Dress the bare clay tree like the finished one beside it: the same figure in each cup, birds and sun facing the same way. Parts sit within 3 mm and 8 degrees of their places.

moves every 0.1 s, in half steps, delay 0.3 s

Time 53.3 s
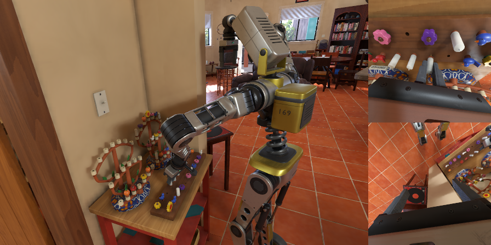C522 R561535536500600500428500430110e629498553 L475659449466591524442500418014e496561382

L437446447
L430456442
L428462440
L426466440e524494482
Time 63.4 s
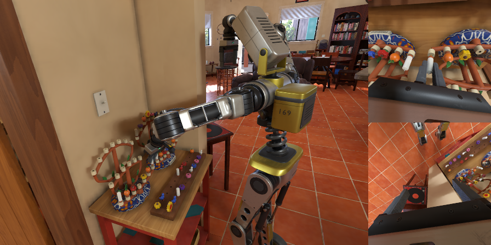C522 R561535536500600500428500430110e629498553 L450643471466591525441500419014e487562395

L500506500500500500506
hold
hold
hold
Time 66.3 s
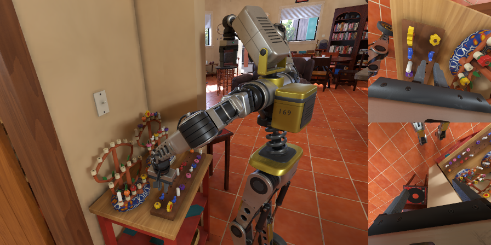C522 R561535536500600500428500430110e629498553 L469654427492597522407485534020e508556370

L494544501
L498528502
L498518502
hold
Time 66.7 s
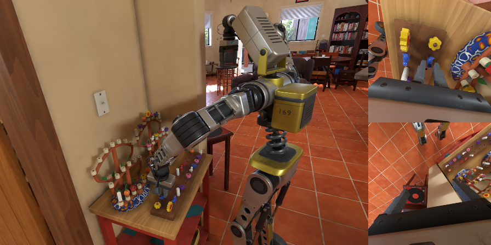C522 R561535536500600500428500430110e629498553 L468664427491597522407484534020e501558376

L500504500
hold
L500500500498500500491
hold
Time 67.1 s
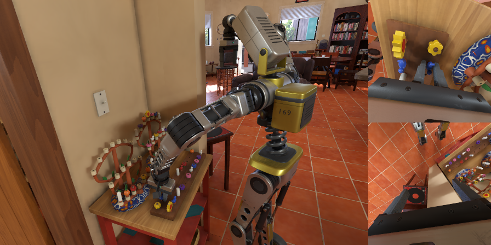C522 R561535536500600500428500430110e629498553 L467667428491597522407484534020e500559377

L500500500500500500500
hold
L500488500
L500466500
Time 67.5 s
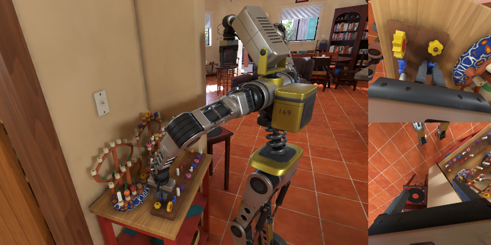C522 R561535536500600500428500430110e629498553 L467667428491597521407484534014e499559377

L489442505
L475428511
L453430521
L432440529
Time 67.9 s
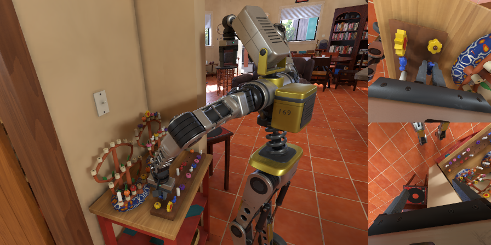C522 R561535536500600500428500430110e629498553 L467663428491597521407484534014e503557374

L420452536500502498500
L418460537
L424472534
L435486527500500502500
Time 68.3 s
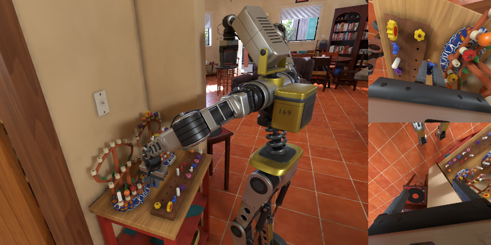C522 R561535536500600500428500430110e629498553 L456648432492597521407484534014e501558376

L454504519
L477518510
L496520502
L500512500
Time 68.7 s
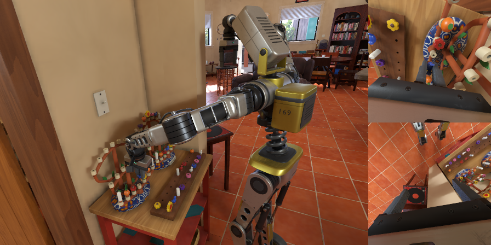C522 R561535536500600500428500430110e629498553 L440644440492597521408485535014e493560385

hold
L500500500
hold
L500506500
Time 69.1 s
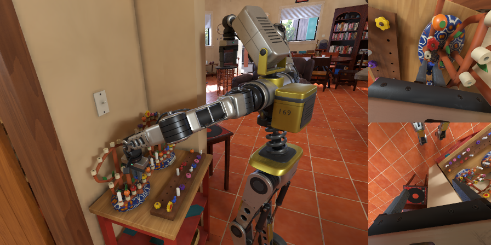C522 R561535536500600500428500430110e629498553 L439647440492597521408484535014e492561386

L500518500
L500524500
L500522498
L500516500
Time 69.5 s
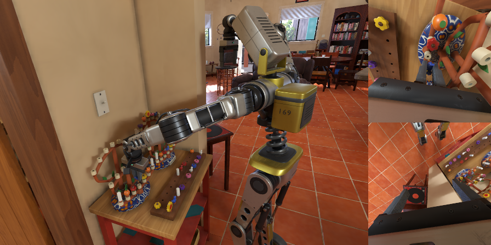C522 R561535536500600500428500430110e629498553 L439648440492597522408484535014e492561387

hold
hold
hold
hold
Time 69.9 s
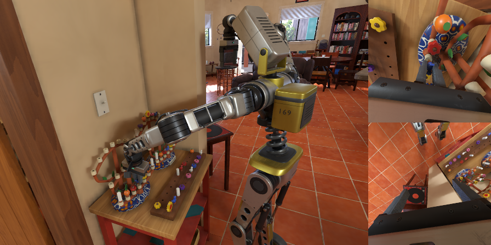C522 R561535536500600500428500430110e629498553 L439652440492597521408485535014e491562388

L500508500
L500514500
L500512500
L500506500500500500510
L500502500500500500506
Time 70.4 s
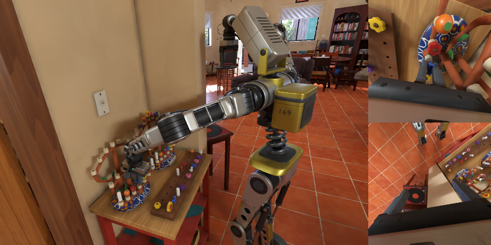C522 R561535536500600500428500430110e629498553 L439653440492597521408484535014e491562388

hold
hold
L500496500
L502476498
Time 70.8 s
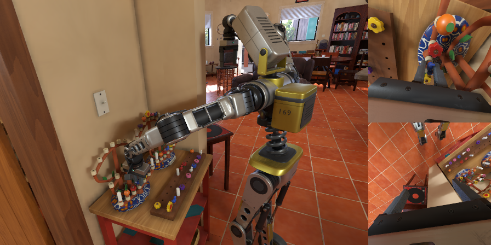C522 R561535536500600500428500430110e629498553 L439654440492597522408484535020e490562389

L510454499
L537450510502500498500
L564458525503500494511
L582476537505502492500
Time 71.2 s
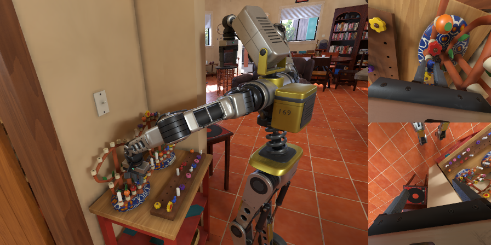C522 R561535536500600500428500430110e629498553 L441648440492597522408484535020e492561386

L594494544507502491500
L600506547511500487500
L600508547512500483500
L600510547512502483500
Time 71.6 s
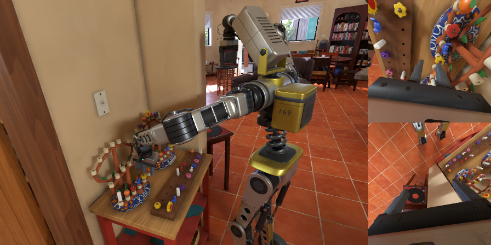C522 R561535536500600500428500430110e629498553 L456644447496597525407487535031e497559381

L599510549514502483500
L598514547512500485500
L594516544509500487500
L584518541507500491500
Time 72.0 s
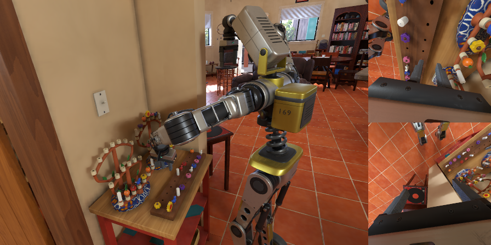C522 R561535536500600500428500430110e629498553 L480646458509593535406496535031e497559380

L569522534505500494500
L542530521504502496500
L519532508e484508520
L506522501
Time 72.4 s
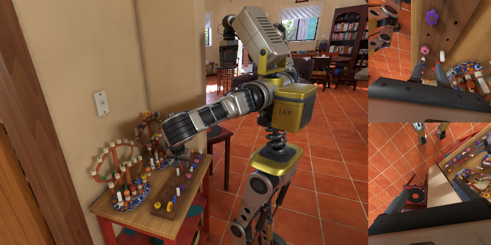C522 R561535536500600500428500430110e629498553 L496650466514591538406500535031e494561383

hold
hold
hold
L500530500500498500500
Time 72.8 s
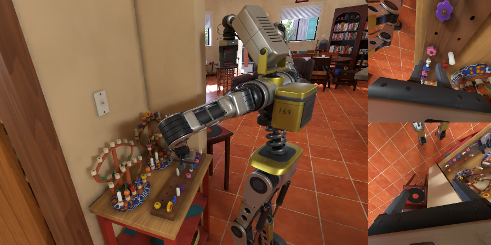C522 R561535536500600500428500430110e629497553 L498654467515591540406500535031e492562386

L500558500
L500558500e480520532
L500544498e485514527
L498528500
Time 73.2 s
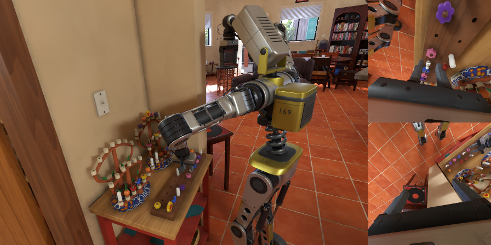C522 R561535536500600500428500430110e629497553 L499660467515591540406500535031e490565389

L500518498
L500510500
hold
hold
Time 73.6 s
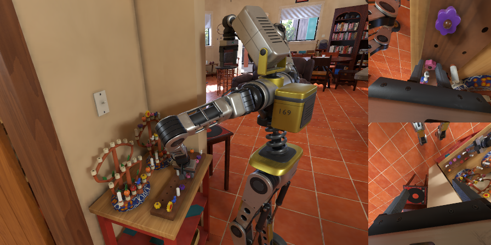C522 R561535536500600500428500430110e629498553 L498667467515591540406500535031e488567393

hold
L500500500500500500491
hold
hold
hold
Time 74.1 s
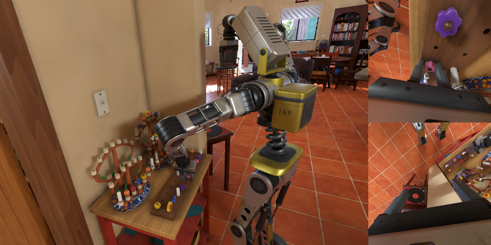C522 R561535536500600500428500430110e629498553 L498668467515591540406500535030e488567394

L500486500
L500462500
L487444493500498500500
L466434482500492500500
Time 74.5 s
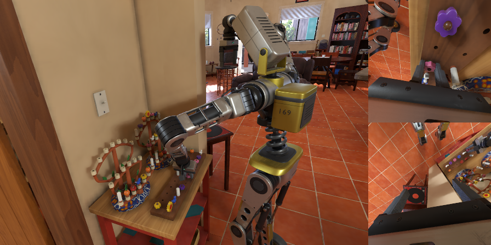C522 R561535536500600500428500430110e629498553 L498667467515591540406500535026e488567393

L445436470500486500500
L428446458500482500500
L417454453500478500500
L413458452500472500500
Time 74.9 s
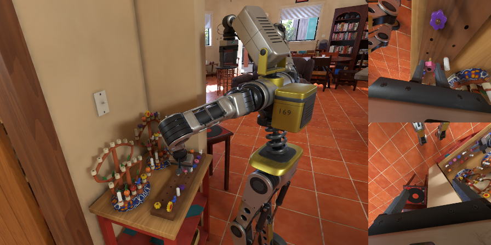C522 R561535536500600500428500430110e629498553 L492654463512591540404500529026e494561383

L415462453500468500500
L416464455500466500500e525496477
L422468457500464500500e520500480
L426470460500462500500e516500486
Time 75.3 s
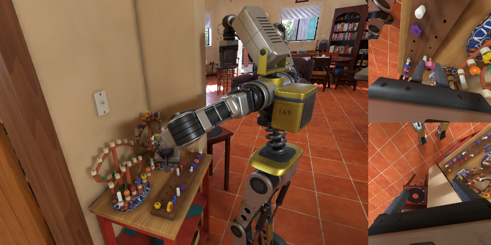C522 R561535536500600500428500430110e629498553 L474644453504591542400500510026e502557375

L428470460500464500500e509498489
L428472460500464500500e507498493
L428472458500464500500e502498496
L424470456498464502500e498500500
